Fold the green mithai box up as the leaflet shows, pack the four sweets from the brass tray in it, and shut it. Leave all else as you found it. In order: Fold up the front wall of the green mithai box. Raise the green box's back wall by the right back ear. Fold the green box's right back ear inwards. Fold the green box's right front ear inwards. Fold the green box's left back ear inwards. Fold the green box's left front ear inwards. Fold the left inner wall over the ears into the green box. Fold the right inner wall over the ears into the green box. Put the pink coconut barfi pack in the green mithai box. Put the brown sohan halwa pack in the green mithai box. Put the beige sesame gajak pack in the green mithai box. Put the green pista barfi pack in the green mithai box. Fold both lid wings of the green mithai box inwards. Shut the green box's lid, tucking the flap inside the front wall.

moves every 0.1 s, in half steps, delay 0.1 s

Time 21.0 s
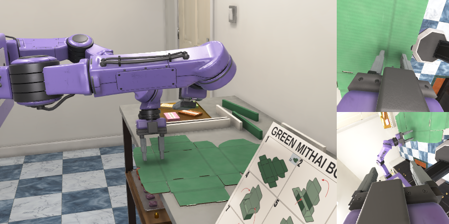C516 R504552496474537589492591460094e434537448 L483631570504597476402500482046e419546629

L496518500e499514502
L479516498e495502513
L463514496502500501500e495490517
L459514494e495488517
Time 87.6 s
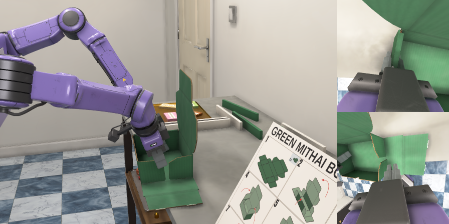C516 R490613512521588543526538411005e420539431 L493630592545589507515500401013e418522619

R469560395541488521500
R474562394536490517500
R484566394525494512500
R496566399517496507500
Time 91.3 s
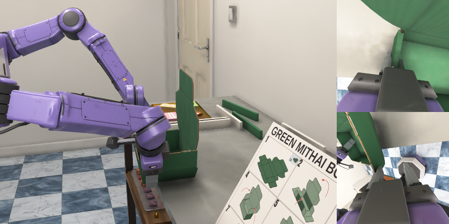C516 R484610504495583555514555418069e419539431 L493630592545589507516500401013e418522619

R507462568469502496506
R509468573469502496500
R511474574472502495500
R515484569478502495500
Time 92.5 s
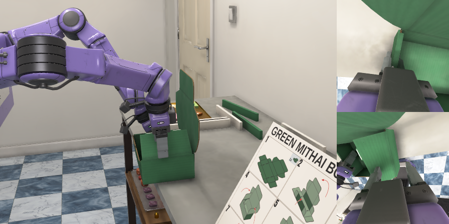C516 R492606532505596528513527405066e438529457 L493630592544589508516500401013e418522619

R531546536502504486500
R530550534499506482500
R527554530496506477500
R525556523490508470500e513502538
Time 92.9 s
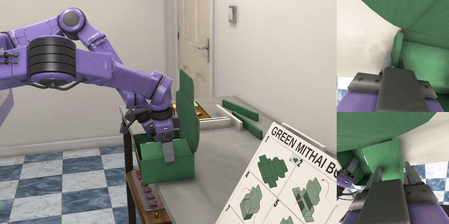C516 R497613538513595527513525404066e440530463 L493630592545589508516500401013e418522619

R523558513489508463489
R521558502486508455500
R517556494481506451497
R514540493471502460500
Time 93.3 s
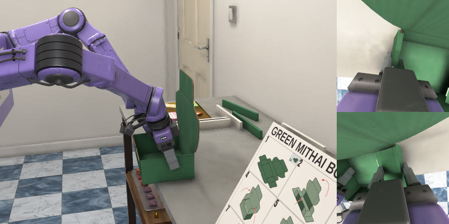C516 R500622540533592520513516402052e442529470 L493630592545589507516500401013e418522619

R509522493459500473492
R509506489457500483500e506486569
R507502483461500491490
R506500481472500495500
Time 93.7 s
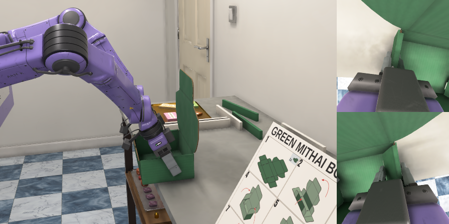C516 R502626538547588502514495401036e443526480 L493630592545589508516501401013e418522619

R504498484482502497490
R504498484490502498490
R506502485492502499490
R507502488498502499490
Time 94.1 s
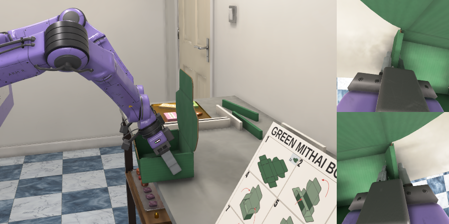C516 R501625536548588498514490402031e443525480 L493630592545589507515500401013e418522619

R506502490504502501490
R502504494508502501490
R503504497512502503490
R502504501512502503492
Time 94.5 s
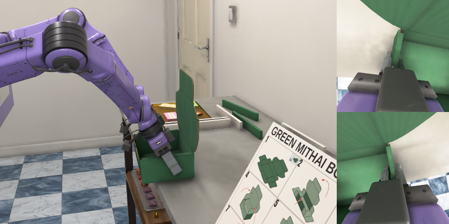C516 R502625535548588502514495401015e442526476 L493630592544589507516500401013e418522619

R501504503510502502493
R501502503504502501493
R502502501502502501494
R502504501499502502494
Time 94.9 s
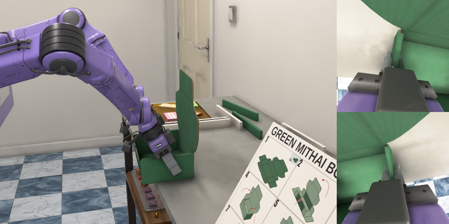C516 R502626535547588507515500401013e442526474 L493630592545589507516500401013e418522619

hold
hold
hold
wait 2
R504510501500502500509
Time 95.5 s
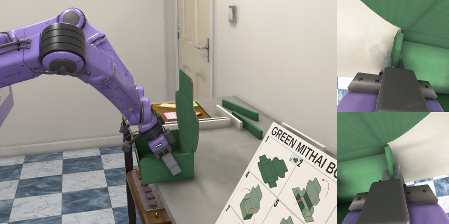C516 R502626535547588507515500401013e442526474 L493630592544589507516500401013e418522619

R504516501
R504524501
R502528501500502500509
R502532501
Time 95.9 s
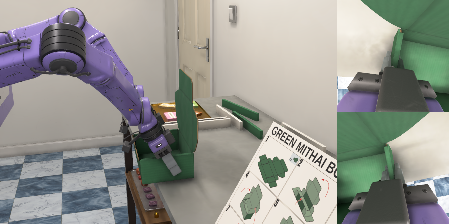C516 R502626535547588507515500401014e442526475 L493630592544589507516500401013e418522619

R502530501
R502530501e507524505
R502526501e506522502
R502526501e505518504
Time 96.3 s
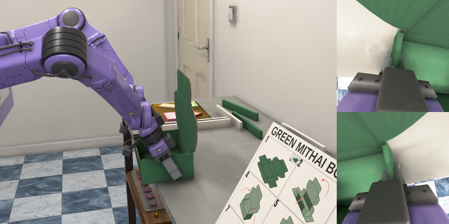C516 R502629535547588507514500401015e443528476 L493630592545589507516500401013e418522619

hold
hold
hold
R504522500501502498490 L506506496499502497527
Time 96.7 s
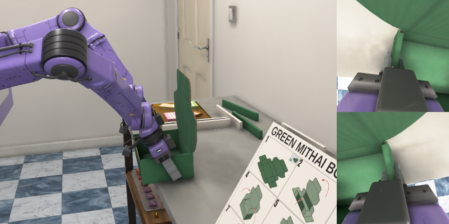C516 R502630535546589507514500401014e443529475 L493630592545589508516500401013e418522619

hold
L505508498501500498500
hold
R504518500 L503500499
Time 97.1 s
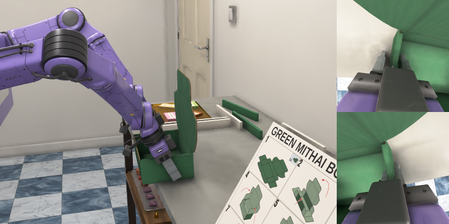C516 R502630535545589507514500401013e443529475 L493629592545589507515500401040e418522619

R504510500 L503464497
R504498500 L505418498e477450521
R504480500 L504376500e463430533
R504460500 L502356501e456426538
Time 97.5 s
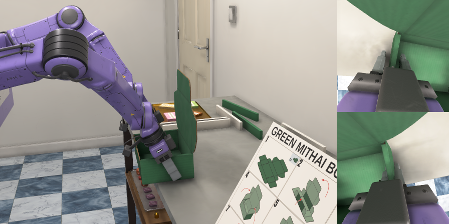C516 R502630535545589507514500401013e443529475 L494625592546589507516500401040e417519619

R502442501499500497500 L500350500e453428537
R497432501 L497350501500500500505e453436537
R498432499 L491358516499500502500
R500436500 L483376536500500506512
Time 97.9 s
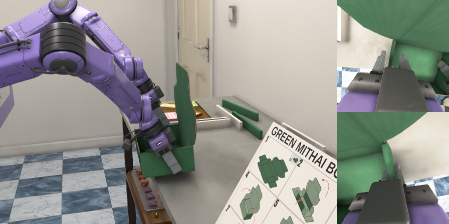C516 R502623535547588506514500401013e442525474 L494603592546588508516500401045e410508625

R499454502 L469414572497500512500
L458452604498500516513e445490588
L448482628496500520500e444506600
L447496632496500520500e446514597
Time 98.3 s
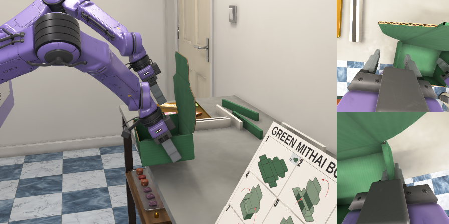C516 R502615535547588506514500401013e440520472 L489586603541591507516500401070e399502639

L458502598
L473504556498500510500
hold
L497502507501500503500
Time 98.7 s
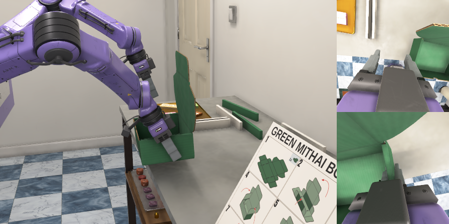C516 R502615535547588506514500401013e440520472 L483586617534594505515500401070e394503648

R501500498
hold
hold
hold
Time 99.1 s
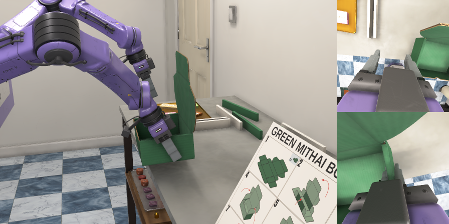C516 R502615535547588506514500401013e440520472 L483586618534594505515500401070e394503648

L498498499
R498498499 L496498500
hold
hold
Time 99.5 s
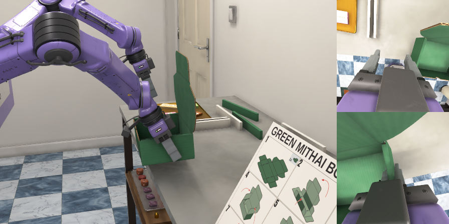C516 R502615535547588506514500401013e440520472 L483586618534594505515500401070e394503648

hold
hold
hold
B500500503
B500500512
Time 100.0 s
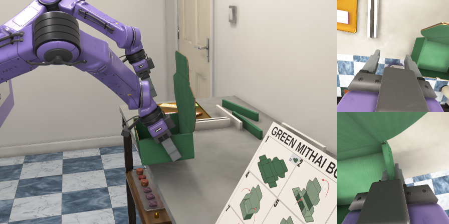C516 R502614535547588506514500401013e440520472 L483586618534594505516500401070e393503648

B500500526
R498498504 L498500504 B500500540
R499498506 B500500551
L497500505 B500500561
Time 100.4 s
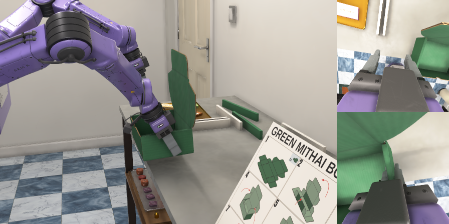C516 R502614552546588511524500403013e447520482 L474586632533594509526500403070e382503653

B500500568
R499500502 L497500501 B500500574
L497500501 B500500576
B500500577
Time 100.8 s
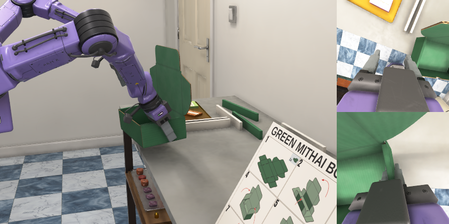C516 R497615586542588520544500410013e458520506 L452586658530594516546500411070e358503658

R499498502 B500500575
B500500571
B500500563
B500500553
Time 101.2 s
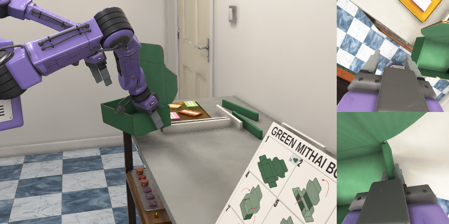C516 R484615617537588529562499422013e463520531 L425586678526594522563500423070e333503659

R500498497 B500500543
R502500496 B500500531
R502500496 L503498498 B500500517
R504500495 L505498497 B502500505
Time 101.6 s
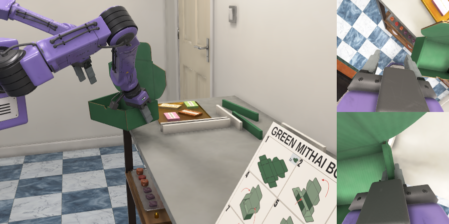C516 R477614630534588532569499428013e464520542 L412586686524594524571500429070e322503657

B510500500
B523500499
R504502502501500502500 B536500499
R504506507 B546500499
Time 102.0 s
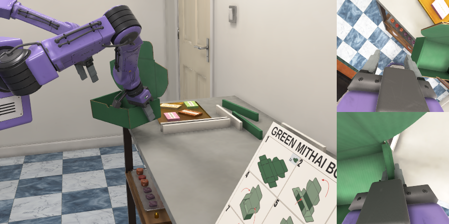C516 R481614633534588533569500428013e467520545 L416585689525594525571500429070e326503660

B555500499
B561500499
R500500500 B565500499
B565500499
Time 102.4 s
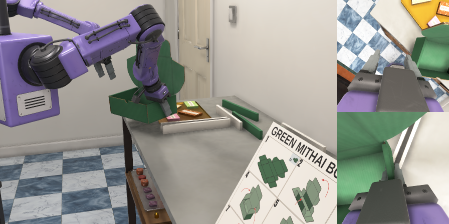C516 R500614654534588533569500428013e487520566 L436586710524594524570500429070e346503682

B563500499
B559500499
B552500500
B543500500
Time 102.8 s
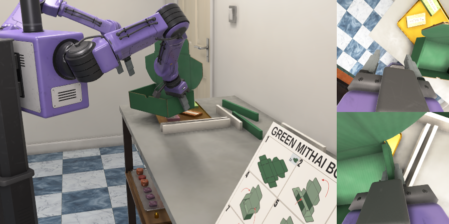C516 R518615672534588532569500428013e504520584 L454587729524594524570500429070e364503700

B531500500
B519500499
B507500498
B500500492
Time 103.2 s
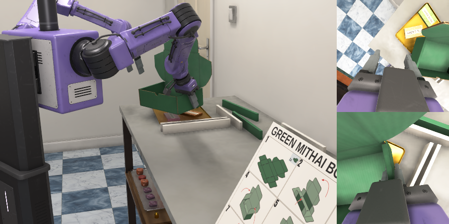C516 R525615679534588532569500427013e511520591 L461587735524594524570500429070e370503707

B499500482
B500500469
R504502499 L504502499 B500500457
R506502498 L507504500 B500500446
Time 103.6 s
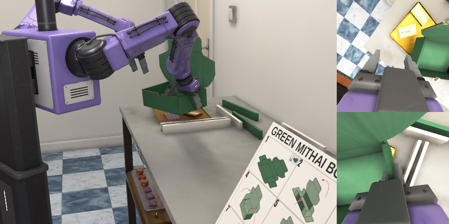C516 R530614667537588529563500422013e510520581 L471586729526594522564500423070e379503708

B500500438
L501498494 B500500431
R499498496 B500500426
B500500422
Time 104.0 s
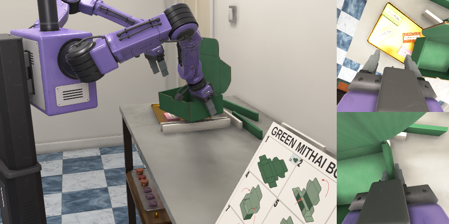C516 R542614637542588522546500411013e505520557 L497586709530594516548500412070e403503708

L501500499500502500500 B500500421
B500500421
B500500423
B500500426
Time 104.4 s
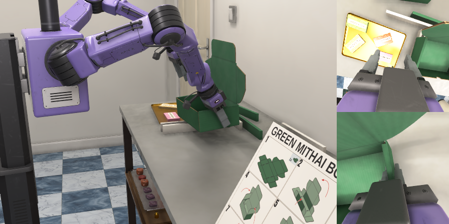C516 R549615601546588512524500403013e493520531 L521586681533594509525500403070e429503702

B500500432
B500500440
L499500502 B500500449
R499498504 L499500504 B500500459
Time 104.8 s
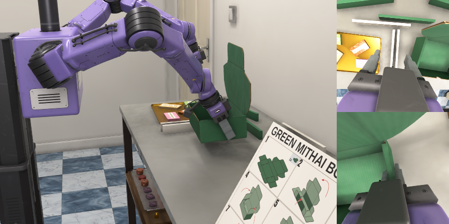C516 R548615575547588504508500400013e483520517 L534586658534594503509500400070e444503695

B500500471
B500500483
R500498506 L498498506500498500500
hold
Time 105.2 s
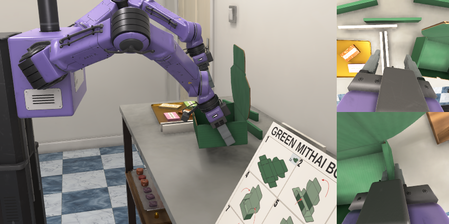C516 R546614563547588500500500400013e475520509 L538586647534594501501500400070e454503690

hold
hold
hold
R480508505
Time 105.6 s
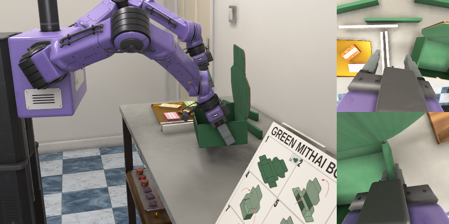C516 R546614564547588500500500400013e476520509 L538586648534594501502500400070e454503690

R460516512500498500500
R442522518500496500500
R435524519
R433526518502496500500e498498500
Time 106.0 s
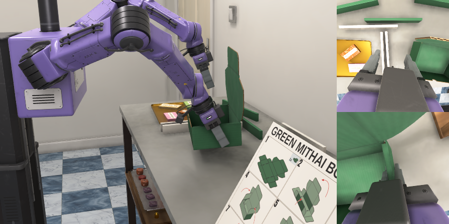C516 R539617566547588501501500400013e475518510 L538586648534594501502500400070e454503690

R433528518502496500500e500502500
R435530519e503506503
R437530519500496500500e505508505
R446532517
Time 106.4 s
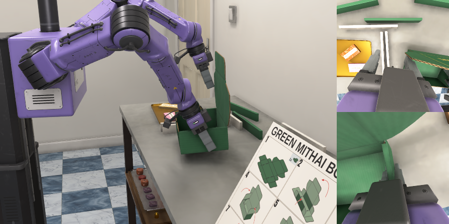C516 R529622568547588501502500400013e475519510 L538586648534594501502500400070e454503690

R460534512500494500500
R475536508
R486534505
R493524502
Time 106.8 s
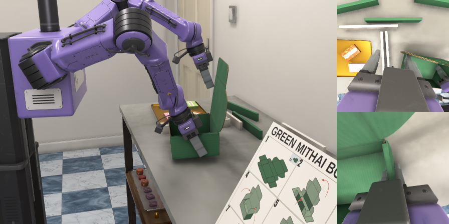C516 R524627570546589501503500400013e477521512 L538586648534594501502500400070e453503690

R498514501500496498527
hold
hold
hold
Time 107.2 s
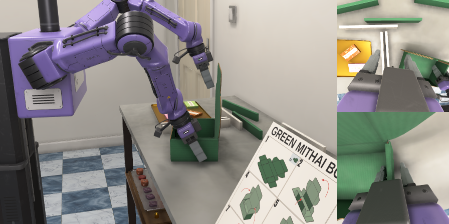C516 R524629570547588502504500400040e477522512 L538586648534594501502500400070e454503690

R500494500 L500502506500504500500
R500456500 L506506541501526502500
R498412500e470444478 L508512581501552502503
R498374501e456426470 L492522612503574505500
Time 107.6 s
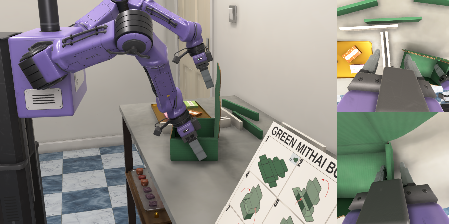C516 R524624570547588502505500400040e476519511 L539587653533594498491501400072e453506694

R495360503500496500500e447424464 L467532624503584505503
R494366499498476501500e441440446 L437540616503588503500
R494380492495450505500e438464427 L416546604503590503500
R495396480492426506500e439494406 L399550590503590503500
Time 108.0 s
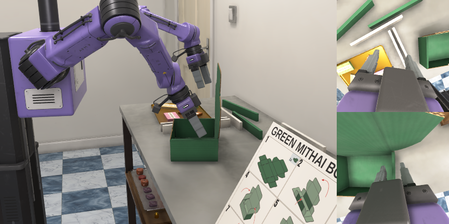C516 R523606570547588505511500401040e470510506 L533591669528595487453501412075e446515708

R495408472492412508503e439518398 L391552582505590505504
R497416462492404508500e443536399 L385552578505590505500
R501422457492402508500e450546411 L383554578505590505500
R510426451492400508500e464548431 L388552577503586505500
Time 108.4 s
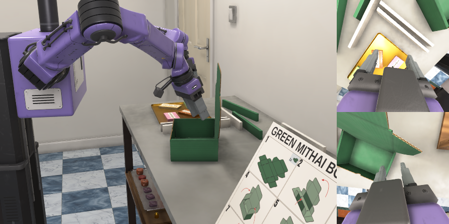C516 R522591566537591520553497415043e460511491 L517599682518596478418502443079e432527721

R519432449492400508500e482544456 L400546569503578505500
R537440454492398508500e509536488 L429532550503554505500
R551450463492398508500e533526517
R566464476492398508500e560522548 L485508511501514502500
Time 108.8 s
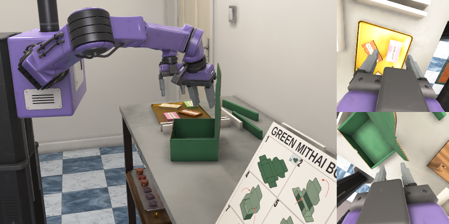C516 R527580558516594531592497460043e458519483 L501606693506596474402501479079e418538727

R572476485492404508500e572520568
R555488495494428507500
hold
R510496501500482500500
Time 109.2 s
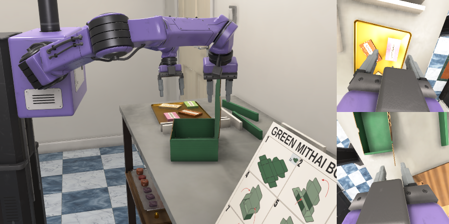C516 R536577556500595531600500500043e465521491 L501607693505597474402500482079e418538727

hold
hold
hold
R502502500
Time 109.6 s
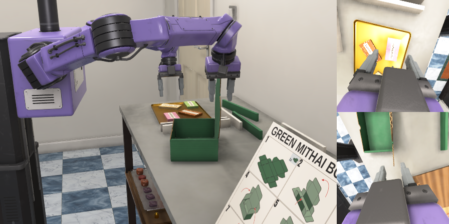C516 R536577556499595531600500505043e467521492 L501607693505597474402500482079e418538727

hold
hold
R502502499
hold
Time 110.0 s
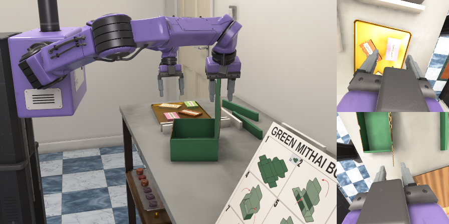C516 R536577556499595531600500505043e467521492 L501607693505597474402500482079e418538727

hold
hold
hold
hold
L500534498500500500497
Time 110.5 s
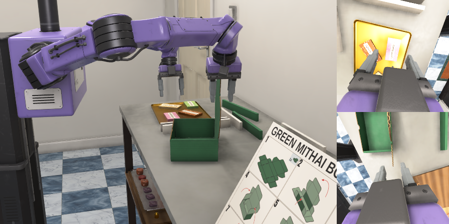C516 R537577556499595531600500505043e467522493 L501607693505597474402500482079e418538727

L499568498
L499594498500502500497
L499598498
L500588500
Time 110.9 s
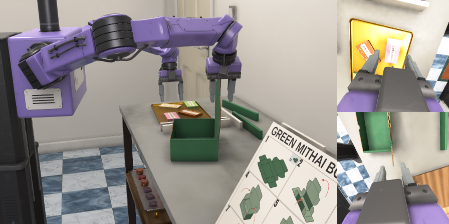C516 R537577556499595531600500504043e467522493 L501616693504597474402500482073e422538726

L498574500
L498556500
L500542500
L500528500500500500497
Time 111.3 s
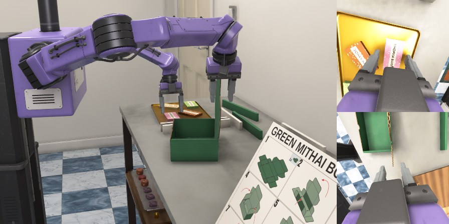C516 R537577556499595531600500504043e467522493 L501627693504597474402500483073e425539726

L500516500500500500497
hold
hold
hold
